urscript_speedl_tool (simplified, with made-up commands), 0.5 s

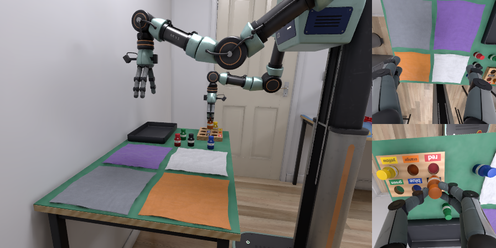R 151 253 1169, 0 100 0, -18 0 -98, 18, tips 0 -18 145, 12 16 146, -12 18 147. L -144 71 760, 0 100 0, 17 0 99, 126, tips 0 75 145, 12 -74 147, -12 -74 147. Base. Camera 386, 0 24 97, 100 -2 0

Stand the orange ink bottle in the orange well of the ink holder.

right: speedl(in_tool([0.043, -0.119, 0.022, 0.00, 0.00, -0.02]), a=5)
right: rq_move(249)
right: set_thumb([0.000, 0.000, 0.000])
right: set_index([0.000, 0.000, 0.000])
right: set_middle([0.000, 0.000, 0.000])
left: speedl(in_tool([0.000, 0.001, 0.000, 0.00, 0.00, 0.00]), a=5)
left: rq_move(0)
left: set_thumb([0.000, 0.000, 0.000])
left: set_index([0.000, 0.000, 0.000])
left: set_middle([0.000, 0.000, 0.000])
set_base([0.000, 0.000, 0.000])
